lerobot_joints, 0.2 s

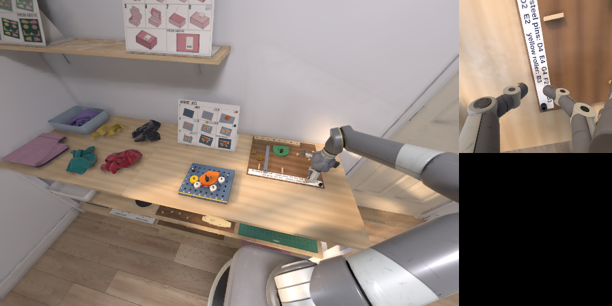R joints 68 52 71 105 -72 73 16, 572 -142 85, 3 7 -100, 97 -26 1, 26, tips 0 -26 176, 30 124 157, 0 23 178, -30 125 157. Torso joints 648. Base. Camera 19 173 758, 67 15 -72, 21 -98 0
{"j1.pos": 67.9, "j2.pos": 51.8, "j3.pos": 70.9, "j4.pos": 105.5, "j5.pos": -71.7, "j6.pos": 73.4, "j7.pos": 15.9, "grip.pos": 17, "thumb_x.pos": 0.0, "thumb_y.pos": -25.7, "thumb_z.pos": 176.1, "index_x.pos": 30.3, "index_y.pos": 124.5, "index_z.pos": 157.1, "middle_x.pos": 0.0, "middle_y.pos": 23.5, "middle_z.pos": 177.8, "ring_x.pos": -30.3, "ring_y.pos": 125.0, "ring_z.pos": 156.6, "t1.pos": 647.8, "forward.pos": 0.0, "left.pos": 0.0, "turn_left.pos": 0.0}

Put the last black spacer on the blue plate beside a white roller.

{"j1.pos": 69.9, "j2.pos": 53.4, "j3.pos": 69.0, "j4.pos": 101.5, "j5.pos": -72.5, "j6.pos": 74.7, "j7.pos": 9.6, "grip.pos": 17, "thumb_x.pos": 0.0, "thumb_y.pos": -25.5, "thumb_z.pos": 175.3, "index_x.pos": 30.3, "index_y.pos": 125.1, "index_z.pos": 156.3, "middle_x.pos": 0.0, "middle_y.pos": 23.6, "middle_z.pos": 177.8, "ring_x.pos": -30.3, "ring_y.pos": 124.9, "ring_z.pos": 156.7, "t1.pos": 648.5, "forward.pos": 0.0, "left.pos": 0.0, "turn_left.pos": 0.0}
